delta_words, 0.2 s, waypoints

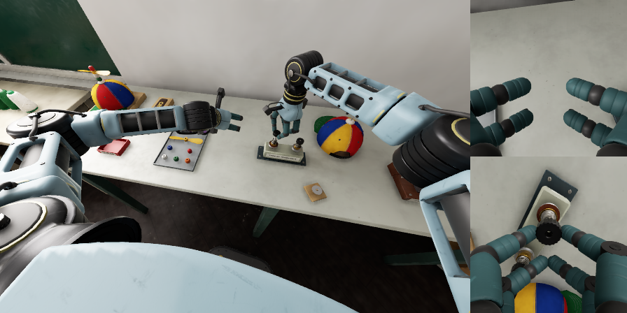R 169 412 406, 0 100 0, -33 0 95, 21, tips 19 -18 130, 19 19 131, -19 6 127, -19 -8 127. L -28 410 468, 30 65 70, 92 0 -39, 30, tips 19 23 109, 19 -23 109, -19 -23 109, -19 23 109. Base. Head 17 54. Camera 544, 0 81 58, 100 0 0

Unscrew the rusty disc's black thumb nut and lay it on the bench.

R left 1 up 13 near 12 cw 5 close 15t500508497i500487495m500498499r500502499 L right 0 tipaway 0 open 1t500500500i500500500m500500500r500500500 B500500500 E500499
